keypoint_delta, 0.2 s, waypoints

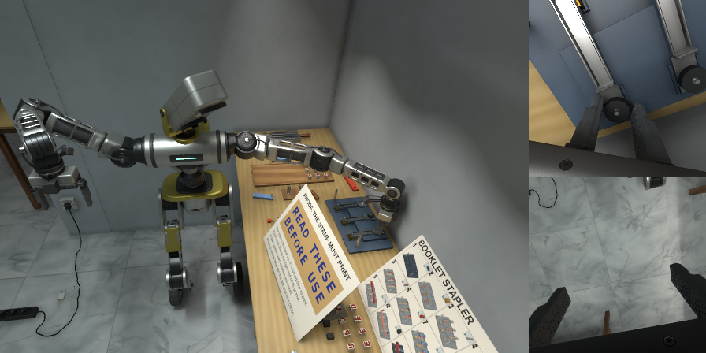R -562 685 700, 0 100 0, 99 0 16, 110. L 497 959 885, 0 100 0, 46 0 89, 31. Base. Camera 1009, 2 63 78, 100 -4 0

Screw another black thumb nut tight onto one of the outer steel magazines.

R499500501 L501494499490501504509501497 B500500500
